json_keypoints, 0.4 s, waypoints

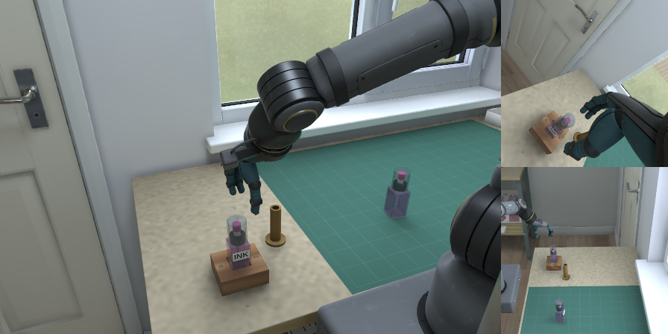R 304 248 204, -1 0 -100, 99 10 -1, 52, tips 13 7 104, 21 72 105, 5 72 105. Base. Camera -165 405 518, 83 -30 -47, -35 -94 -3
{"arm": {"points": [305.1, 248.2, 323.6, 268.4, 244.5, 203.9, 340.4, 252.0, 203.4], "thumb": [12.8, 6.8, 104.2], "index": [20.5, 71.9, 105.0], "middle": [5.4, 71.7, 105.2]}, "base": [0.0, 0.0, 0.000]}

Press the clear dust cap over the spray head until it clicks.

{"done": true}
